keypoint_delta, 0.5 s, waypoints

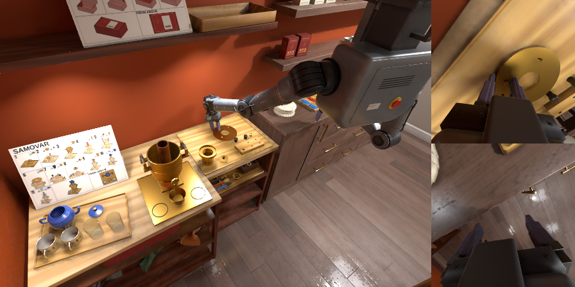R 732 825 1184, -4 99 15, 98 0 21, 94. L 26 925 1171, 19 98 -8, 90 -21 -38, 36. Base. Camera 1732, 2 67 74, 100 -3 0

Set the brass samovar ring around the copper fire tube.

R500496500 L500497500485503507514497494 B500500500
